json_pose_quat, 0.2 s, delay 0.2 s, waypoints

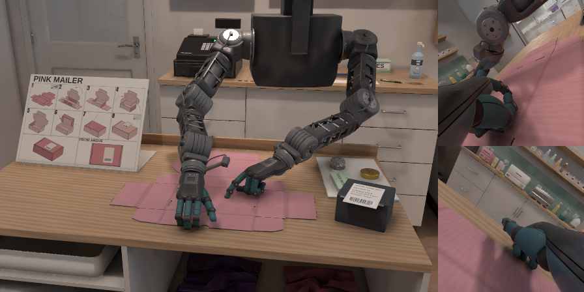R 804 -347 -13, 28 -3 -96, 96 -7 28, 0, tips 64 96 80, 23 67 98, 5 73 105, -13 65 98. L 648 -206 -15, 18 -31 -93, -50 79 -36, 0, tips 33 -78 94, 29 -111 121, 5 -40 64, -10 -37 59. Base. Camera 1751 -280 547, -94 -1 -34, -1 100 0
{"right": {"position": [0.804, -0.347, -0.013], "rotation": [0.107, 0.727, 0.672, 0.096], "gripper": 0.000, "thumb": [0.064, 0.096, 0.080], "index": [0.023, 0.067, 0.098], "middle": [0.005, 0.073, 0.105], "ring": [-0.013, 0.065, 0.098]}, "left": {"position": [0.648, -0.206, -0.015], "rotation": [0.043, -0.273, 0.945, -0.176], "gripper": 0.000, "thumb": [0.033, -0.078, 0.094], "index": [0.029, -0.111, 0.121], "middle": [0.005, -0.040, 0.064], "ring": [-0.010, -0.037, 0.059]}, "base": [0.000, 0.000, 0.000]}

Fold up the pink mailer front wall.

{"right": {"position": [0.801, -0.346, -0.017], "rotation": [0.105, 0.727, 0.672, 0.095], "thumb": [0.064, 0.095, 0.080], "index": [0.023, 0.068, 0.098], "middle": [0.006, 0.067, 0.102], "ring": [-0.013, 0.064, 0.098]}, "left": {"position": [0.642, -0.199, -0.040], "rotation": [0.033, -0.278, 0.951, -0.128], "thumb": [0.033, -0.077, 0.096], "index": [0.024, -0.082, 0.127], "ring": [-0.010, -0.037, 0.060]}}
